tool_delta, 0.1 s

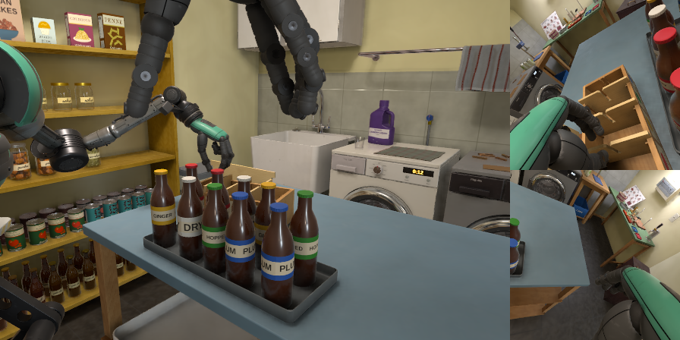R -27 13 261, 0 100 0, 97 0 25, 96, tips 15 -12 123, 21 106 124, 4 106 125, -13 107 122, -28 104 102. L -108 225 915, 6 100 -2, -98 7 21, 19, tips 15 -30 125, 23 -64 125, 7 -64 126, -10 -40 66, -21 -39 59. Base. Camera 368, 0 25 97, 100 -1 0

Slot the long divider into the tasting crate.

R500500500 L472499498499499481499t500500500i500500500m500500500r500500500l500500500 B500500500
